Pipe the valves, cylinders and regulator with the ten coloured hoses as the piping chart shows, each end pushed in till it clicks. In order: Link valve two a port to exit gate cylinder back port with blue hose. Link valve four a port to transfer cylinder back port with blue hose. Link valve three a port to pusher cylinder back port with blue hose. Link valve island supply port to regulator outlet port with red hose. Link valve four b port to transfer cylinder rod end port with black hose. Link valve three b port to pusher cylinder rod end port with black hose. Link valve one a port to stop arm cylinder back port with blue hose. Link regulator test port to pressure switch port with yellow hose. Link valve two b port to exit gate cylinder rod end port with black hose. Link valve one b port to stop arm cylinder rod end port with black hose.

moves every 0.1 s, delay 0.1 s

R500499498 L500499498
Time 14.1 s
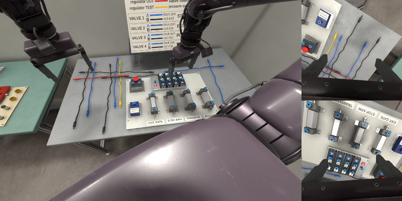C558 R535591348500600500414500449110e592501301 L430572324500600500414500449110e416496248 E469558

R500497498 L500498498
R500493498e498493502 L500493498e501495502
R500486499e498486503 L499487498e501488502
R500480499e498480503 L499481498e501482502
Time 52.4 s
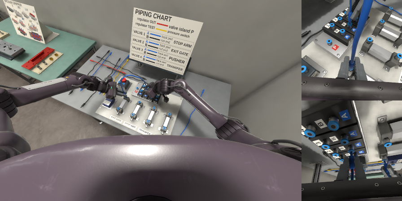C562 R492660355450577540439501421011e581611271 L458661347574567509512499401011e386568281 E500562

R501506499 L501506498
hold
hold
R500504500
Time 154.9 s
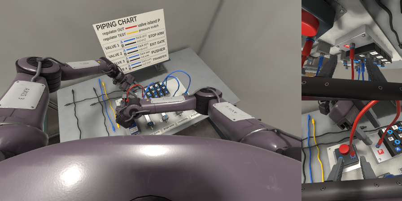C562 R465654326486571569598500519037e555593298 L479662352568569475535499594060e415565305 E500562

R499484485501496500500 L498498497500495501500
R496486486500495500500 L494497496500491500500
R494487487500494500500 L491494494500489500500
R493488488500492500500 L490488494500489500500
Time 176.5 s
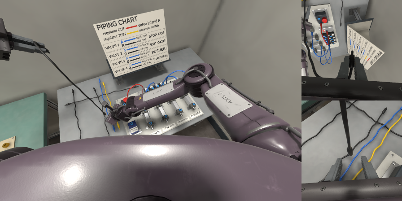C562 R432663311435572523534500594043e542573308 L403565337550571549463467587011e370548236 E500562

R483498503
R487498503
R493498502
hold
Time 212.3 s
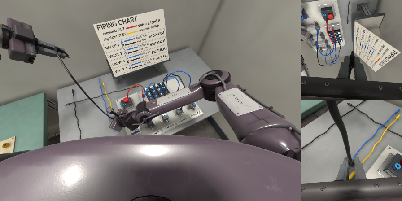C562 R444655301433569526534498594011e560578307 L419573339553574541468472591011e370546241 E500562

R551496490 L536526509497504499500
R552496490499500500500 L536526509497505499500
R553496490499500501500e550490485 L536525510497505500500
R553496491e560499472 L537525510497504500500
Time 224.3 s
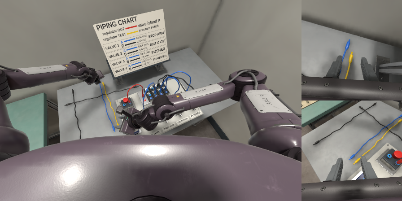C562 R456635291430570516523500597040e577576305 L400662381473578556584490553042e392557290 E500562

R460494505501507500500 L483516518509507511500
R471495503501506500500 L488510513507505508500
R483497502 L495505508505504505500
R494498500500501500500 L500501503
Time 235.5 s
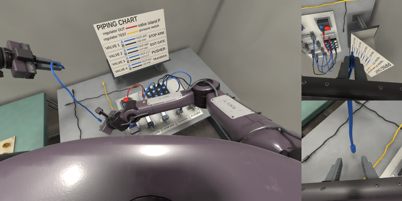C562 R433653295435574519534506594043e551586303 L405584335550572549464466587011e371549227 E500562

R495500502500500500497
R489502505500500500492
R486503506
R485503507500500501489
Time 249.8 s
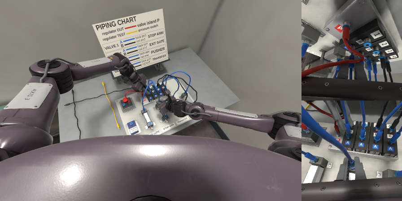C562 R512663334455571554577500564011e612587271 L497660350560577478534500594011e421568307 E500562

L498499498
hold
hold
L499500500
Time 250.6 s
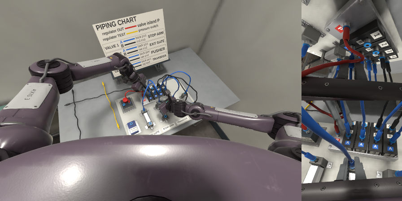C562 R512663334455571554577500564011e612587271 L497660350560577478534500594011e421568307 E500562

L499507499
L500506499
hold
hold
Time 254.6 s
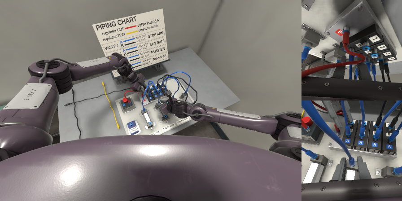C562 R514662332455571554577500564024e613586269 L493659351560577478534500594024e421568306 E500562

R514476480 L470456509
R515473478 L473452508
R515472477 L474451506501501501503e486469497
R515472477 L473452503502502503500e486467497
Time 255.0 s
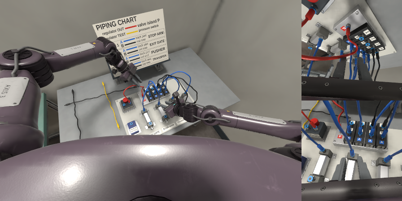C562 R520652325455571554577500564024e621577262 L483643355560577478534500594024e412558305 E500562

R506472479500498500500 L469464500505503506505e485472494
R490474481500496500500 L464483497509505509500e483479491
R477477484500495500503 L461499495511507512503
R469481486500494500500 L461508494512507513500
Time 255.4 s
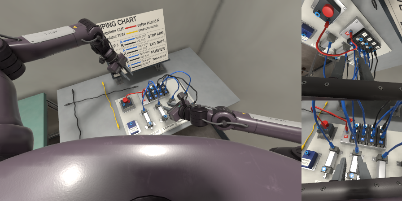C562 R520639315453571552574500567024e626569257 L467628356550585484540494592033e403545301 E500562

R466484488500494500504 L462510494512507513500
R463486490500494500500e483517529 L463511493512507513500
R463487490500494500500e479517532 L464511495512507513505
R463487490500494500500 L465512497512507513500
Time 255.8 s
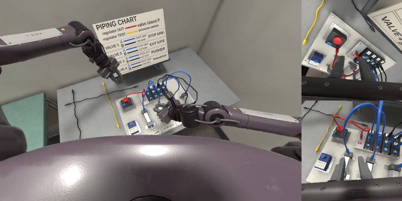C562 R506632310448571548568500574028e621575265 L451632354531595496551487585037e395541295 E500562

R463488490500494500500 L466513499512507514500
R462488490500494501500 L467514501512506514500
R462489490500494501504 L469514505513506513503
R462492491500494500500 L470515507513507513500
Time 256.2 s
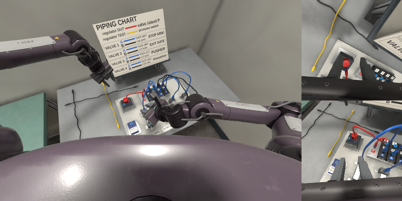C562 R489627306443570543561500579028e610583279 L436639354511599512562484577041e390540290 E500562

R462494490500494500505 L472517509512507513500
R462495490500493500500 L474518512512507513500
R462497490500493500500 L474519515512507513500e500512502
R462500490501494500500 L475520517513506513500e500514501
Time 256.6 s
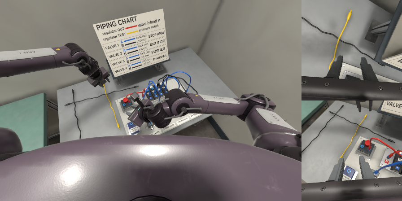C562 R472625303440570537553500585033e593590290 L424647359494595529573484566040e388542287 E500562

R463504489500494501505 L477520520513506513500e502516504
R463507489500494501500 L479521522513507513500e503520504
R464509490500494501500 L480522523513507513500e505523504
R465509490500493500500 L480522524513507513500e507524505
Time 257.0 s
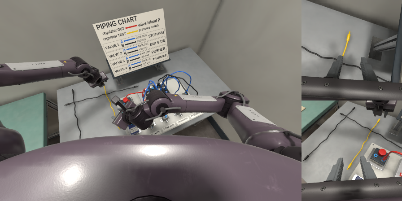C562 R455627298436570532545500589038e577593295 L413656369480586548582488555040e389549288 E500562

R467509491500494500504 L481522524513507513500e509524506
R470509491500495501500 L482522523512506513500e511527506
R475508492501495501500 L484518520511506511500e511525505
R481506494501496501500 L489512515509505509500e509521503
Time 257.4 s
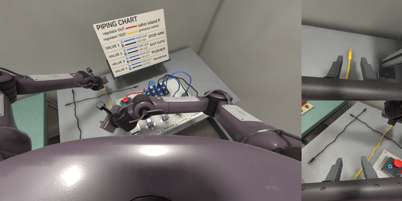C562 R441632295434570526537500593042e564594297 L404667379470571564589496546040e392560290 E500562

R488503496 L495506509506503505500e507515502
L500502504e504508501
L501499500
hold
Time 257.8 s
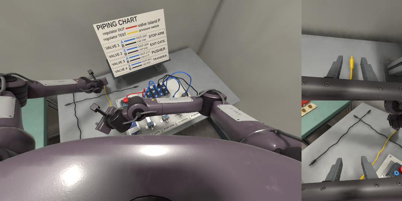C562 R436633294433569525534500594042e559594297 L402669383468564570590499543040e394566290 E500562

hold
L501499499500500501500
R501500499
R502500499
hold
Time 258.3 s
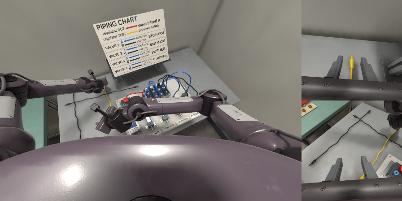C562 R436633294432569525535500594042e559594297 L402669383468564570591500542040e394566290 E500562

R502499498
hold
hold
L500510504500499500489
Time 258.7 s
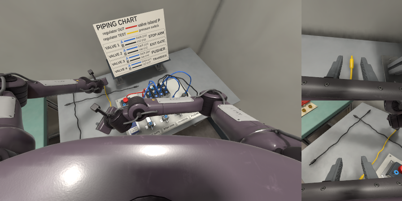C562 R437633293432569525534500594042e560594297 L402669383468564570591500542040e394566290 E500562

L499521508500498500480
L499524508500498500500
L499521506500498500500
L500518503
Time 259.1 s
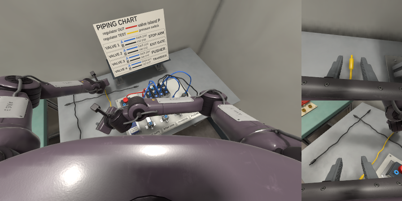C562 R437633294432569525535500594042e560594297 L401676385466564569590500544040e400572293 E500562

L501513500
L501508498
L501505498
hold
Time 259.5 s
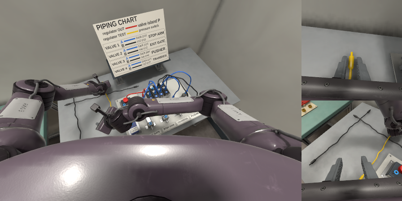C562 R437633293432569525535500594042e559594297 L401684387466564568589500545020e405578294 E500562

hold
hold
L500501499500500500480
hold
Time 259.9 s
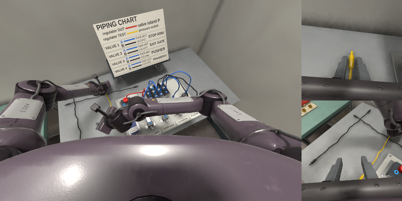C562 R436633294432569525535500594042e559595298 L400684387465564568589500545020e405578294 E500562

hold
hold
hold
hold
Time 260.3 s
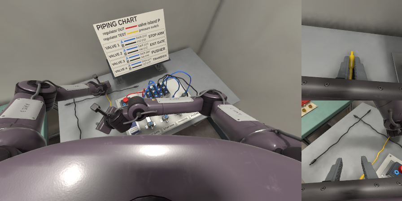C562 R436633294432569525534500594042e559595298 L400684387465564569589500546011e405578295 E500562

hold
hold
L504492497499499496500
L505481494499497491500
L504469490500495488500
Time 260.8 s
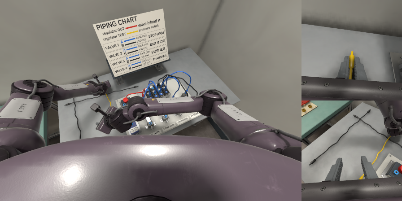C562 R436633294432569525535500594042e559594297 L401682386467566567588497547011e404577294 E500562

L505463485499494485500
L504462483499493483500
L502465482499493483500e475478481
L501468482499493484500
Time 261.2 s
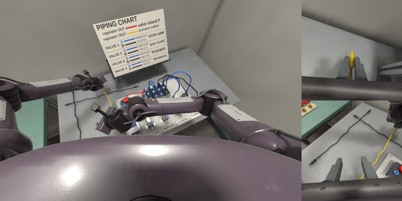C562 R437633293432569525534500594042e560594297 L403667380476573564580477555011e390566286 E500562

L501469482499493484500
L501470481499493483500
L500469481499493483500
L500469481498493483500
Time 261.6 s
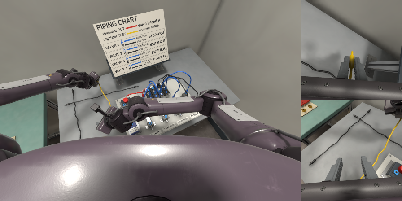C562 R437633293432569525534500594042e560594297 L403654372489578561566460563011e380558274 E500562

L501469481498493483500
L501470481499493484500
L501469482499493484500
L501469482498493483500
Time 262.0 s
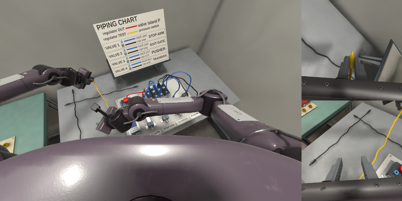C562 R437633294432569525534500594042e560594297 L403641364502580560547446570011e374553261 E500562

L501469482498493483500
L501468482499493484500
L501468481499493484500
L501468482499493483500
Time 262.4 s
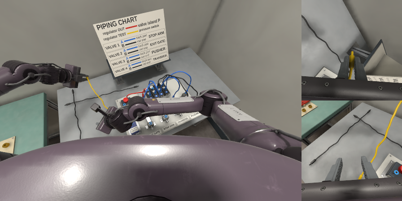C562 R437633294432569525534500594042e560594297 L403628357516579559525439575011e371550248 E500562

L501468482499493483500
L501469482499493483500
L501468482499494483500
L501468482499494484500
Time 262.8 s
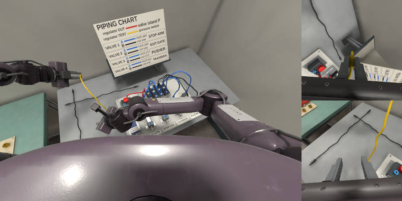C562 R437633294432569525534500594042e560594298 L403614349529574561500436577011e370548236 E500562

L501468482499493484500e502502475
L501468483499493484500e503504476
L501470484499494484500e504504479
L501476487499495487500e503503484
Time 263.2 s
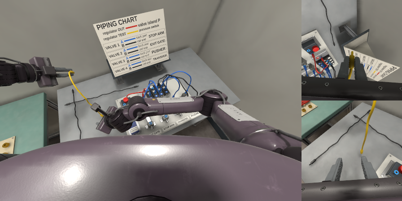C562 R437633294432569525534500594042e560594298 L403600342539566564477440577011e371548223 E500562

L501483491499497492500
L501492495500499496500
L501497498
hold
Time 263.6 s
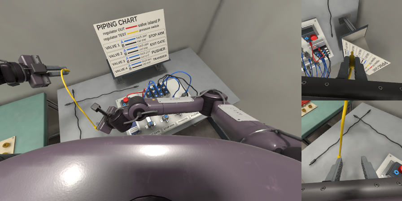C562 R437633294432569525535500594042e560594298 L403595339544562565467444576011e373549218 E500562

hold
hold
hold
hold
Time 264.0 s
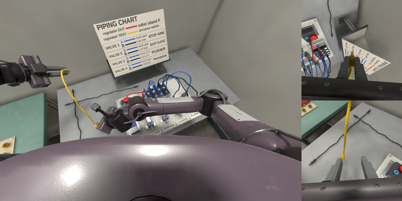C562 R437633294432569525535500594042e560594298 L403595339544562565467444576011e373549217 E500562

hold
hold
hold
hold
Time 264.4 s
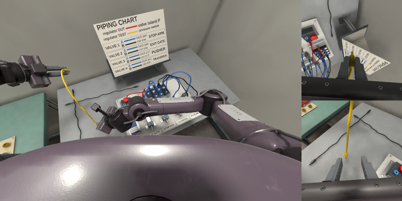C562 R437633294432569525535500594042e560594298 L403595339544562565467444576011e373549217 E500562

hold
hold
hold
hold
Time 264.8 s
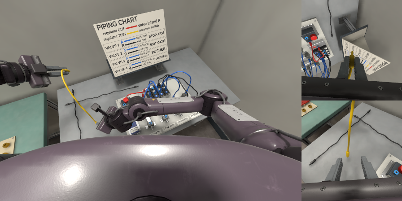C562 R437633294432569525535500594042e560594298 L403595339544562565467444576011e373549217 E500562

hold
hold
hold
hold
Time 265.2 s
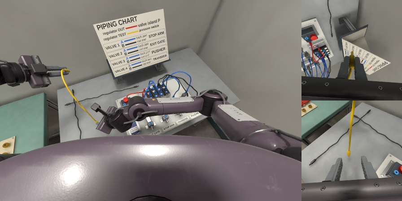C562 R437633294432569525535500594042e560594298 L403595339544562565467444576011e373549217 E500562

hold
hold
hold
hold
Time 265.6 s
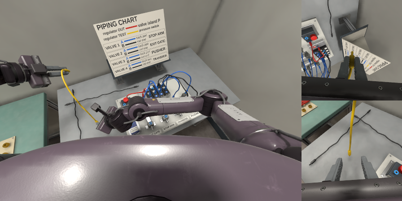C562 R437633294432569525535500594042e560594298 L403595339544562565467444576011e373549217 E500562

hold
hold
hold
hold
